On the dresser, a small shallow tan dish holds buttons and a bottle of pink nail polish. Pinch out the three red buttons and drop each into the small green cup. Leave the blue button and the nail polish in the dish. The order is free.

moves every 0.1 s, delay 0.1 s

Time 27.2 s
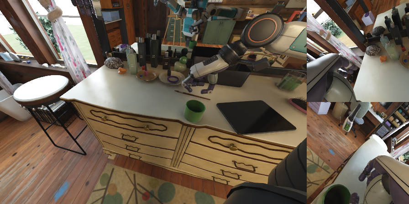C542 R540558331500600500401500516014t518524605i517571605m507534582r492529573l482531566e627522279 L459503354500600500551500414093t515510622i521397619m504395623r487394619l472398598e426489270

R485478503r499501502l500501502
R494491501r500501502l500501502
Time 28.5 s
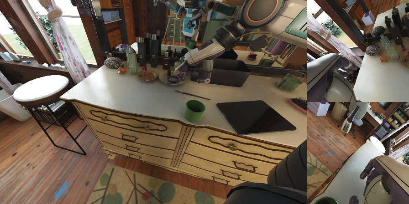C542 R534550333500600500401500516020t517521605i517576605m506536586r491531578l482532570e624523288 L458504354500600500551500414093t515510622i521397619m504395623r487394619l472398598e426489270

hold
hold
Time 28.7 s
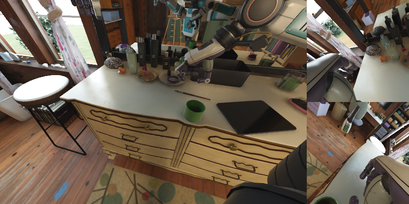C542 R534550333500600500401500516020t517521605i517576605m506536586r491531578l482532570e624523287 L458504354500600500551500414093t515510622i521397619m504395623r487394619l472398598e426489270

hold
hold
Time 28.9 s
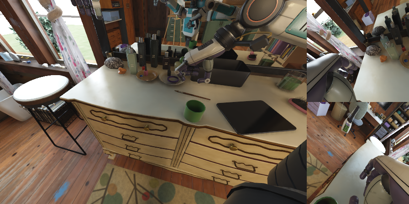C542 R534550333500600500401500516020t517521605i517576605m506536586r491531578l482532570e624523288 L458504354500600500551500414093t515510622i521397619m504395623r487394619l472398598e426489270

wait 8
L501500499
hold
R500501500 L500502500
R500501500 L500501500
done
